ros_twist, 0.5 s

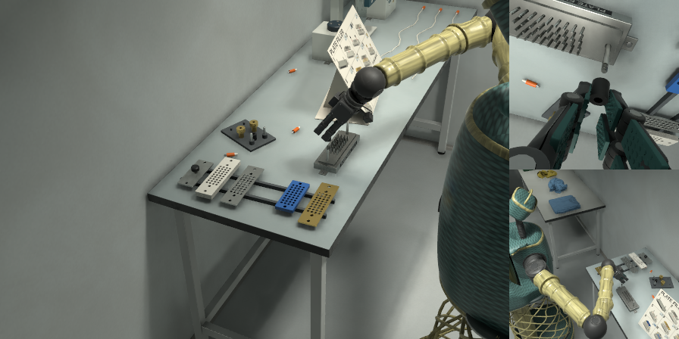R 625 -326 137, 57 -1 -82, 1 100 0, 19. Base. Camera 13 1145 1140, 41 -70 -58, -88 -47 -5

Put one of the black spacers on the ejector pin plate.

twist: {linear: {x: -0.001, y: 0.003, z: -0.014}, angular: {x: 0.01, y: 0.02, z: 0.02}}
gripper: {position: 0.010}
cmd_vel: {linear: {x: 0.000, y: 0.000}, angular: {z: 0.000}}
